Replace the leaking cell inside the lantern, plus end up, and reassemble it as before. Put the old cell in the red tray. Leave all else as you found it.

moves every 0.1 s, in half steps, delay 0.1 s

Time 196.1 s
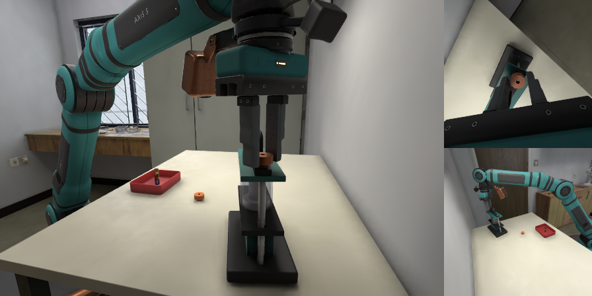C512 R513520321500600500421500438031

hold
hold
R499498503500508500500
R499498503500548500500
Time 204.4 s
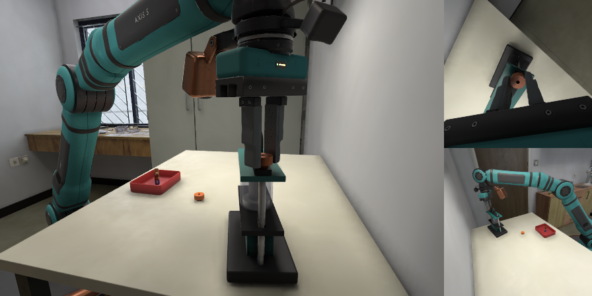C512 R513520321500600500420500440025

R499496503500626500500
R499496503500644500500
R499496503500650500500
R499498503500654500500
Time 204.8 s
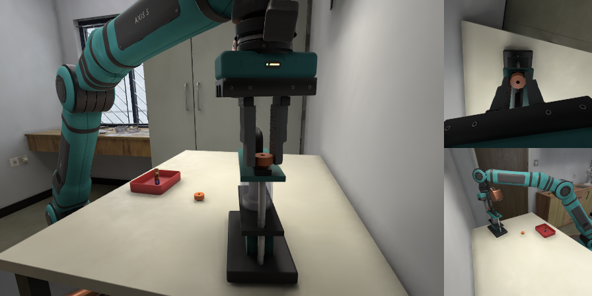C512 R513520321500600500400500500025

R499498503500654500500
R499498503500654500500
R499500503500654500500
R499500503500654500500
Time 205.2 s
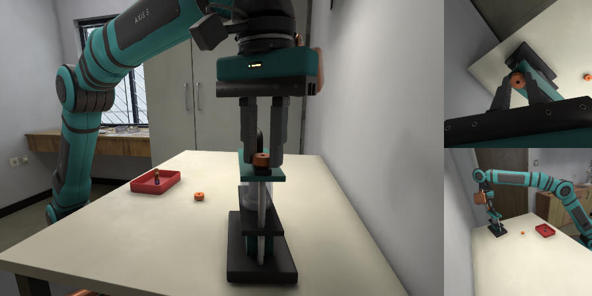C512 R513520321500600500432500573025

R499502503500654500500
R499504503500654500500
R499504503500654500500
R498504504500654500500
